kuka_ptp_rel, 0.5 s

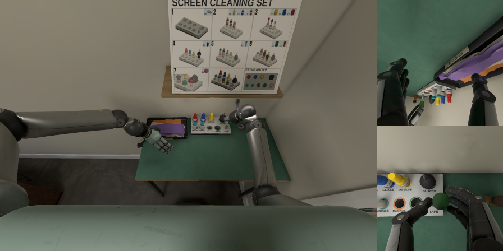R joints 13 6 3 92 -22 -74 106, 652 -274 117, 51 -2 -86, 5 -100 6, 31, tips 0 -24 144, 23 20 146, 0 25 146, -23 20 146. L joints 76 49 -112 104 -32 -11 -13, 517 150 94, 23 -39 -89, 85 52 -1, 126, tips 0 75 145, 23 -74 147, 0 -74 147, -23 -74 147. Torso joints 867. Base. Head 0 54. Camera 128 1 784, 58 0 -81, 0 -100 0

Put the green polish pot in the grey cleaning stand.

R: PTP_REL {A1 -1.16, A2 2.37, A3 -13.72, A4 2.03, A5 10.10, A6 -0.34, A7 4.79}
R: GRIP(16.3)
R: SET_thumb({thumb_x 0.0, thumb_y 1.9, thumb_z -0.3})
R: SET_middle({middle_x 0.0, middle_y -2.5, middle_z -0.6})
R: SET_ring({ring_x 0.0, ring_y -1.1, ring_z 0.1})
